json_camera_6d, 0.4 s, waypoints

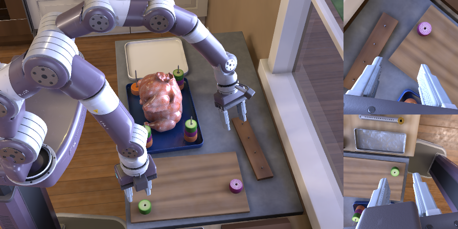R -89 206 1223, 0 65 76, -92 30 -25, 40. L 210 23 1548, 21 84 50, -83 43 -36, 59. Base. Camera 2195, 0 -65 -76
{"right": {"position": [-0.089, 0.206, 1.223], "rotation": [0.390, 0.697, -0.602, -0.921, 0.298, -0.251], "gripper": 0.040}, "left": {"position": [0.210, 0.023, 1.548], "rotation": [0.520, 0.339, -0.784, -0.827, 0.430, -0.362], "gripper": 0.059}, "base": [0.000, 0.000, 0.000]}

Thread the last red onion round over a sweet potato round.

{"right": {"position": [-0.090, 0.206, 1.222], "rotation": [0.389, 0.698, -0.601, -0.921, 0.298, -0.251], "gripper": 0.040}, "left": {"position": [0.218, 0.188, 1.551], "rotation": [0.685, 0.227, -0.693, -0.670, 0.569, -0.476], "gripper": 0.059}, "base": [0.000, 0.000, 0.000]}
